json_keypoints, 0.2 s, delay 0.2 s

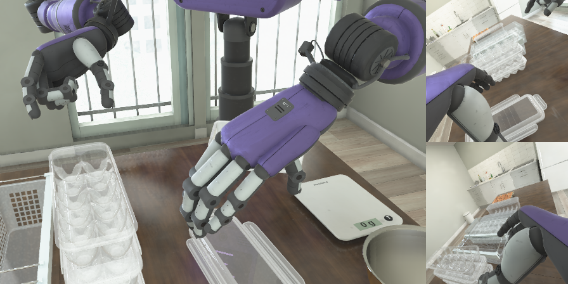R 893 131 249, 48 72 -50, 83 -56 0, 85, tips 26 6 218, 26 158 219, 11 76 130, -17 70 115, -37 69 104. L 843 547 134, -5 -15 -99, -87 50 -3, 168, tips 27 28 211, 37 -192 212, 7 -193 214, -22 -194 207, -48 -186 176. Camera 1415 884 590, -73 -52 -45, -58 82 -1
{"right": {"points": [835.8, 44.7, 309.5, 849.7, 160.3, 249.4, 936.9, 101.9, 249.1], "thumb": [26.1, 5.9, 217.8], "index": [25.7, 158.1, 219.4], "middle": [10.7, 76.0, 129.8], "ring": [-17.0, 69.9, 115.1], "little": [-37.0, 68.7, 104.4]}, "left": {"points": [848.1, 564.3, 252.4, 761.2, 593.8, 130.7, 924.0, 499.9, 137.0], "thumb": [26.5, 28.4, 210.6], "index": [36.7, -191.8, 212.1], "middle": [6.8, -192.6, 213.6], "ring": [-22.2, -193.6, 207.1], "little": [-47.9, -186.2, 176.4]}}

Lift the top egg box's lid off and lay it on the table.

{"right": {"points": [835.9, 44.7, 309.2, 849.8, 160.3, 249.0, 937.2, 101.7, 248.8], "thumb": [26.1, 6.0, 217.8], "middle": [10.7, 76.0, 130.0], "ring": [-17.1, 70.0, 115.3], "little": [-37.4, 68.8, 104.5]}, "left": {"points": [838.6, 565.5, 283.7, 750.3, 594.5, 162.9, 912.5, 499.5, 167.8], "thumb": [26.5, 28.3, 210.7], "middle": [6.8, -192.4, 213.6], "ring": [-22.1, -193.6, 207.1], "little": [-48.8, -190.8, 172.7]}}
